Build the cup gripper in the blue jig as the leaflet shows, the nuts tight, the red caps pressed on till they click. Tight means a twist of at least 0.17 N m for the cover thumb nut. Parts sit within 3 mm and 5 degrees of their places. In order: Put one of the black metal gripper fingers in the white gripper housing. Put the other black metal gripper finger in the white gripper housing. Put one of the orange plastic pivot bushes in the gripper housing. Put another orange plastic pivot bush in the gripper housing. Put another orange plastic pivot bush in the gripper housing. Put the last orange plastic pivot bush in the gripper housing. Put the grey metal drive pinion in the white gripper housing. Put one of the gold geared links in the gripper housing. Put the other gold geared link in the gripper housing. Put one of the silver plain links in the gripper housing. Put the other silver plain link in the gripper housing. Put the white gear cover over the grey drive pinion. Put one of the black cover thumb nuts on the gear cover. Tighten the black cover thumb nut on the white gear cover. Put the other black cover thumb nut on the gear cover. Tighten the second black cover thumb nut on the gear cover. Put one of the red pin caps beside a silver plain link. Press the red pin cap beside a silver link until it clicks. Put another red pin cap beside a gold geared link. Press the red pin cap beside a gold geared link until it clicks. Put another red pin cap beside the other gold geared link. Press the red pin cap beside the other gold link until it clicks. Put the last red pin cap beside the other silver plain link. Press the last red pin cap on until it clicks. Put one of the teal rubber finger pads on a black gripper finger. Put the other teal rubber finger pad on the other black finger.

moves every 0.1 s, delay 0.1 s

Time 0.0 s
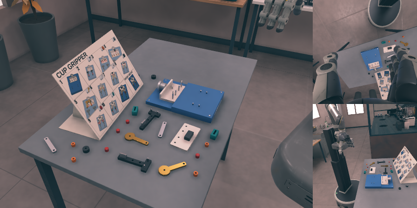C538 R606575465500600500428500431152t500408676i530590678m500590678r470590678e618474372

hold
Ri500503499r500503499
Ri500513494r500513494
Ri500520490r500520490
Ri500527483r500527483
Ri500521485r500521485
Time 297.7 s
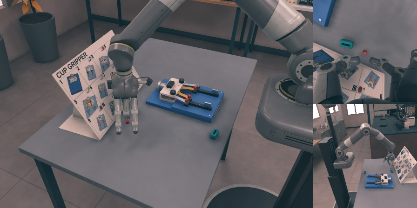C538 R473672458500600501509500400023t500476658i530624657m500522661r470625657e547537460

hold
hold
hold
hold
R501506501
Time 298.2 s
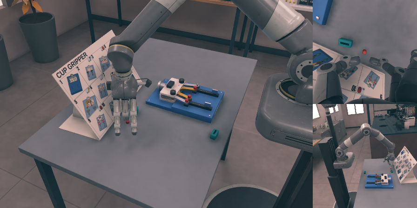C538 R472673458500600501509501400023t500476658i530624657m500522661r470625657e546538460

R501513501
R501519500
R500522500
R500519500
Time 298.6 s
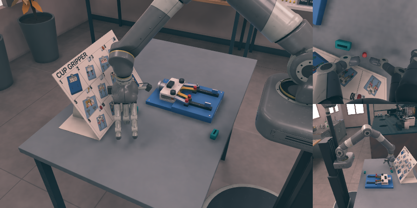C538 R473680458500600500509500400023t500476658i530624657m500522661r470625657e544541461

R500514500500500500500
R500508500
R500505500
hold
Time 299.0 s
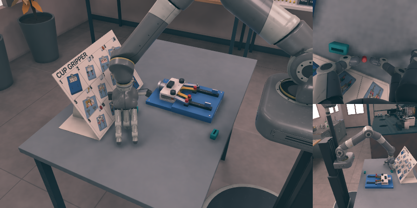C538 R473685458500600500509500400023t500476658i530624657m500522661r470625657e541545461

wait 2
R500501500t500504500m500495499
hold
R500501500t500504500m500495500
R501501500t500504500m500495500
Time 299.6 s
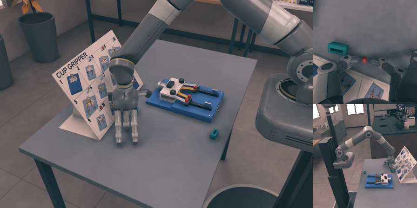C538 R472686458500600500509500400017t500478658i530624657m500519660r470625657e541546461

Rm500495500
Rt500499500m500498500
Rt500500499i500498502m500498499r500499501
R500500501i500495504m500498498r500496503
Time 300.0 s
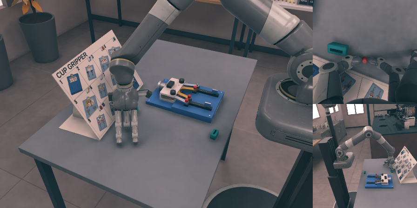C538 R473686458500600500509500400012t500480658i530624657m500516660r470625657e541546461

R500496501t500502499i500493505m500497499r500495505
R500490500i500493506m500497499r500495504
R500485500r500493505
R502483501i500496504r500494505
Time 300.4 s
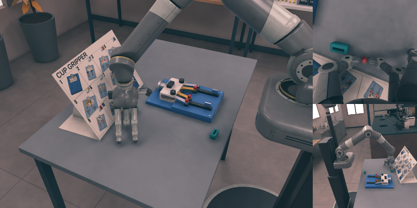C538 R473683458500600500509500400011t500480658i530617663m500515660r470619662e542544461

R510485506500501500500i500494504r500494504
R518488511500504500500t500502499i500497502r500495503
R523489516500513500500i500498501r500498501
R527489519499522499500i500498501r500499501
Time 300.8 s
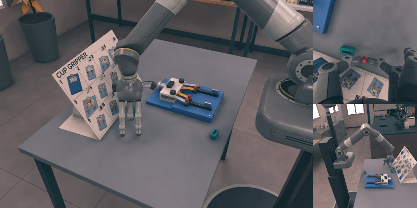C538 R478677461500600501503501400011t500480658i530612667m500515660r470611667e547538462

R531488521499529499500
R535488523500534500500
R535487523500538500500
R534487523500540499500
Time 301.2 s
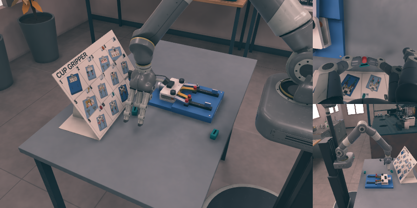C538 R492672471500600500457500410011t500480658i530610668m500515660r470611668e556529462

R532488522500540499500
R532489521500540499500
R532489521500540499500
R531489521500540500500
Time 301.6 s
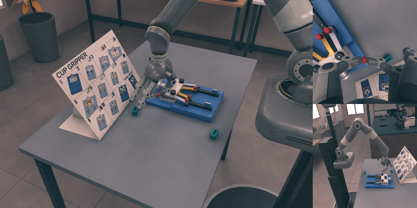C538 R506666481500600500412500452011t500480658i530610668m500515660r470611668e564521460

R531490521500540500500
R531490521500540499500
R531490521500540499500
R532491521500540499500
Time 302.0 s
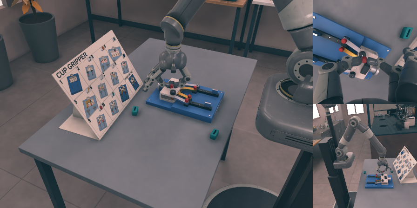C538 R520662491500600500401500513011t500480658i530610668m500515660r470611668e571516457

R533492522500540500500
R534494523500540500500
R535496524501538499500
R535500523500535499500
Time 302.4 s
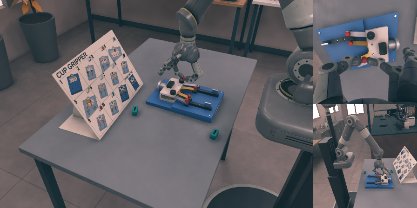C538 R535658501500600500427500569011t500480658i530610668m500515660r470611668e576512456

R530505521500529500500
R526511517500523500500
R518518511500515499500
R511523507501507499500
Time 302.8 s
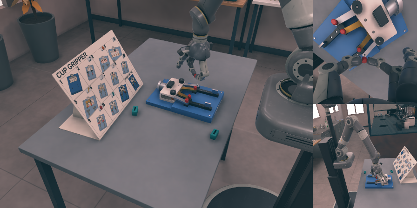C538 R547662510500600500462500592011t500480658i530610668m500515660r470611668e578513459

R504520504501503500500
R501513501
R500506500
hold
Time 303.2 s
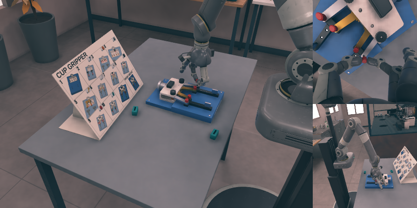C538 R549670511500600500466500594011t500480658i530610668m500515660r470611668e574517464

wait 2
R501501500
R502502499
R501502499
R500502500
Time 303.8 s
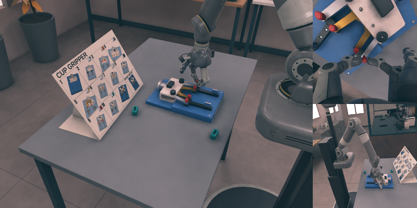C538 R549670511500600500466500594011t500480658i530610668m500515660r470611668e574517464

R500504500
R500505500
hold
R500502500
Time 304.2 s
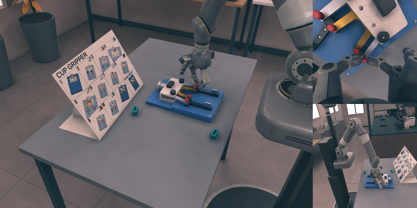C538 R549672511500600500466500594011t500480658i530610668m500515660r470611668e573518466

hold
hold
hold
Rt500501500m500498499
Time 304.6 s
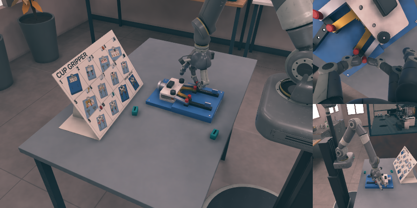C538 R549672511500600500466500594011t500480658i530610668m500515660r470611668e573518466

Rt500501500m500499500
Rt500498500m500502500
Rt500497500m500503500
R500498500t500495500m500504500
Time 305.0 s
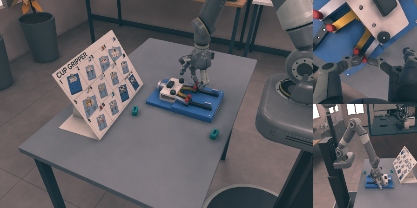C538 R549672511500600500466500594014t500479658i530610668m500517660r470611668e573518466

R500496500i500501499m500505500r500501499
R501492499t500498500i500508495r500507495
R501489498i500511492m500503500r500510492
R502490495i500510492r500510492
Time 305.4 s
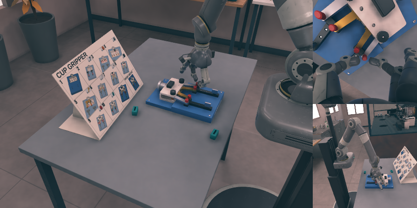C538 R550669511500600500466500594022t500475658i530617663m500521660r470616664e575516464

R503493491i500506494r500507494
R504498489i500504496r500505496
R503502489i500503498
R502505493
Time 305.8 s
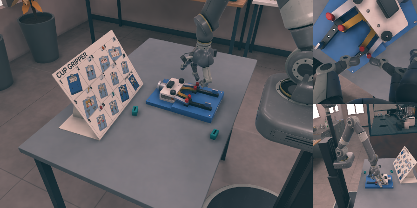C538 R551667507500600501466499594023t500475658i530623658m500522660r470624658e576514461

R500507497
R500507500
R500506500
R500505500
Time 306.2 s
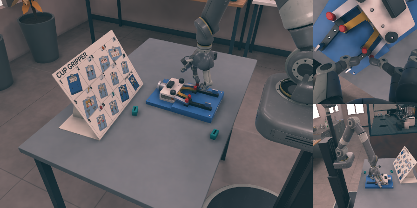C538 R551670506500600501466499594022t500475658i530625657m500521659r470624657e575515462

R500506499
hold
Rm500503503
Rm500503504
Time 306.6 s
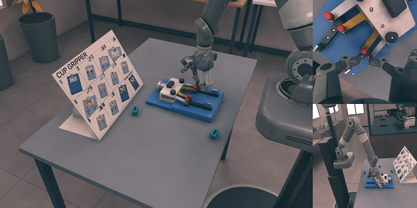C538 R551671506500600501466499594022t500475658i530624657m500521658r470624657e575516462

hold
Rm500503505
R501501499m500504505
R501498499m500504505
R500494499
R499489500m500504503
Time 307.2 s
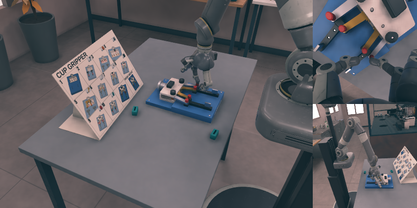C538 R551670506500600501466499594023t500475658i530624657m500522660r470624657e575515462

R497481499500498500500m500501500
R494476497500495500500m500498498
R488477494499488500500
R480483492499480499500m500498498
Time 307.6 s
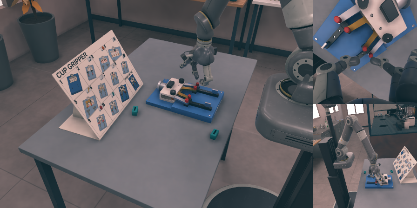C538 R550662505500600501462499593025t500475658i530624657m500524662r470624657e579511457

R472490489500472499500
R466496486500466500500
R464500485500463500500
R465503486500461500500
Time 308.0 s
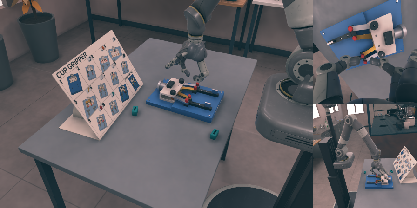C538 R538657500500600501429500570023t500475658i530624657m500522660r470624657e579510454

R466505486499460500500
R467507486499460500500
R468507487500461500500
R469507487500460500500
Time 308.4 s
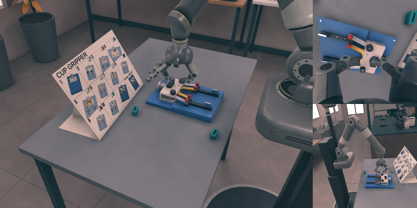C538 R523659493501600500401501516023t500475658i530624657m500522660r470624657e574514457

R469508487500460501500
R469508488500461501500
R468508487500460500500
R467509486500460500500
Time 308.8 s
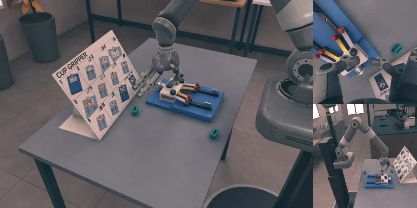C538 R509663487501600501410501455023t500475658i530624657m500522660r470624657e568519461

R466510485500461501500
R466510485499462501500
R466510486499465500500
R467510487500469500500
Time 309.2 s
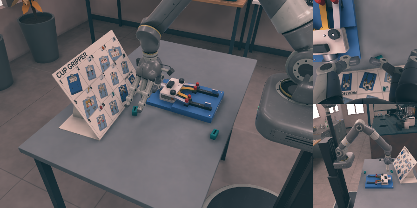C538 R494667481500600500453500412023t500475658i530624657m500522660r470624657e561526465

R471510487500477501500
R476509489500486501500
R483508493500493501500
R490507496
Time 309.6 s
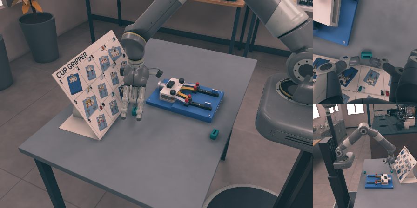C538 R481672474501600500489500401023t500475658i530624657m500522660r470624657e552536467

R496504499
R499501500500500500500
hold
hold
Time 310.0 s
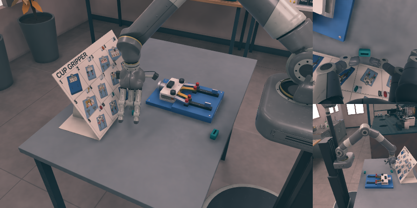C538 R479673474501600500490500401023t500475658i530624657m500522660r470624657e551537467

Rt500496500m500505500
R501501500t500488500m500512500
R501502500
R500502500
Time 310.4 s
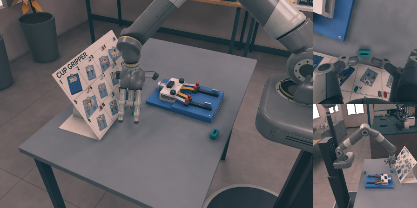C538 R479673474501600500490500401037t500469658i530624657m500529660r470624657e551537467

R500502500t500496501m500503500
R500502500t500498501
R500502500t500499500
R500501500
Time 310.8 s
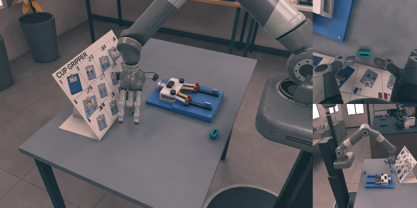C538 R479674474501600500490500401047t500463658i530624657m500534660r470624657e550538467

R501501500
R501502500
R500502500
R500503500
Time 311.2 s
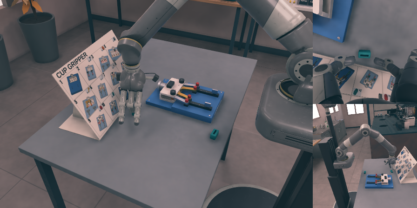C538 R479675474501600500490500401047t500463658i530624657m500534660r470624657e550538467

R500511500
R500519500
R500519500
R500514500
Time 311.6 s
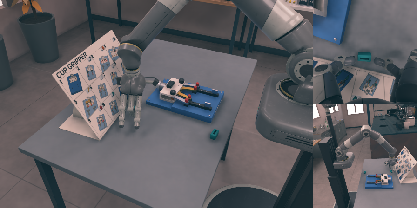C538 R479681474501600500490500401047t500463658i530624657m500534660r470624657e548541468

R501508499
R500505500
hold
R500501500
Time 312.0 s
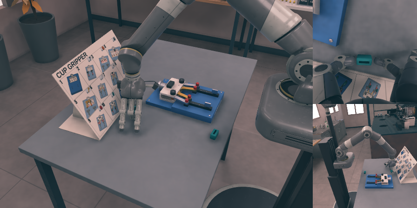C538 R479685474501600500490500401047t500463658i530624657m500534660r470624657e546544468

R501500500
hold
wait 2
R500500500t500505500m500495500
R500501500
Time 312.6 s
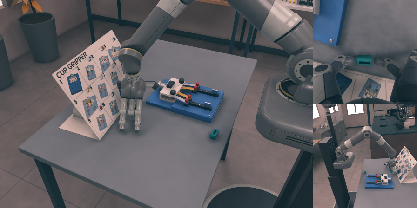C538 R479685474500600500490500401047t500463658i530624657m500534660r470624657e546543468

Rt500504500m500495500
R500501500t500506500m500495500
Rm500495500
Rt500501499m500498499
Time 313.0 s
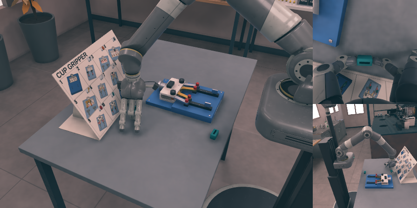C538 R479685474501600500490500401037t500468658i530624657m500529660r470624657e546544468

Rt500502498i500498502m500495497r500497503
Rt500504498i500494505m500491496r500493506
R500496500t500506498i500491508m500490496r500493506
R500490500t500506498i500492507r500492506
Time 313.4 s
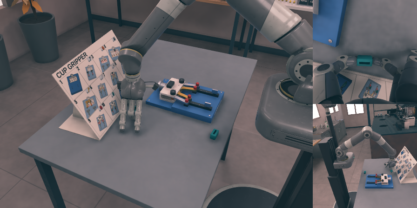C538 R479685474501600500490500401035t500469658i530621661m500527660r470620661e546544468

R501484500t500507498i500492506m500490497r500492506
R503482500i500492505r500492506
R510485499500499500500r500492505
R520489499500496500500t500506498i500499500m500490496r500492505
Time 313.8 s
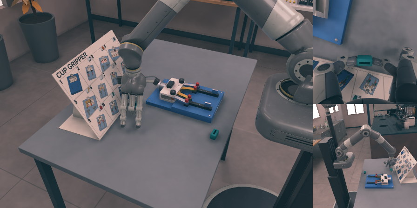C538 R480678474500600500490500401034t500469658i530607671m500527660r470611668e549540467

R531490499500491500500
R539489500500485500500r500493504
R546488499500478500500
R551488499500474499500
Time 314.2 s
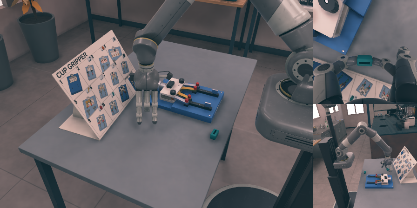C538 R498673474500600501513501401034t500469658i530602674m500527660r470601674e561528468

R554487499500471499500
R554487499499469499500r500498501
R554488499499469499500
R555489499499469499500
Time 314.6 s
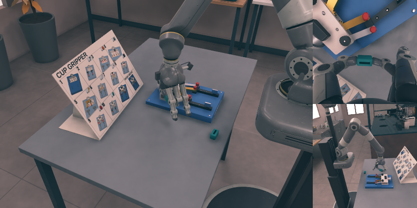C538 R522667474500600501556501417034t500469658i530602674m500527660r470599675e579517469

R555490499500470499500
R554491499500472499500
R549494499499477499500
R542498499499483499500
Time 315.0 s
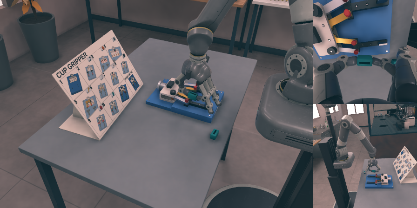C538 R543664474500600501584501445034t500469658i530602674m500527660r470599675e592511467

R533504499499489499500
R524508499500494500500e511501505
R513510500500498499500
R505510500
